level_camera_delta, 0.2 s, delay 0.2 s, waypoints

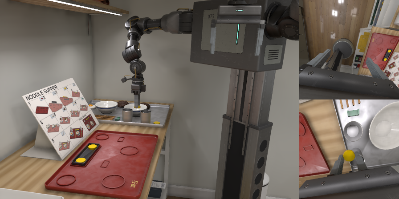R -61 402 1352, -1 100 -5, 16 5 99, 35. L 243 50 731, 0 100 0, -97 0 24, 110. Base. Camera 1324, 1 26 96, 100 -2 0

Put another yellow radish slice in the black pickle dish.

R430500360496499500498 L501500501499500500500 B500500500
